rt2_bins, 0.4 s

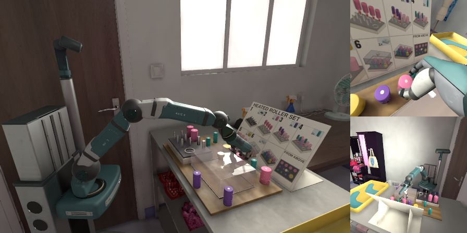R 755 116 73, 7 44 -89, 86 -48 -18, 23, tips 15 21 124, 15 73 126, 6 44 75. Base. Camera 501 -704 550, -6 95 -32, 100 5 -2

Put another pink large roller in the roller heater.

0 127 128 141 128 128 128 240 129 137 126 129 121 126 128 127 126 128 128 128
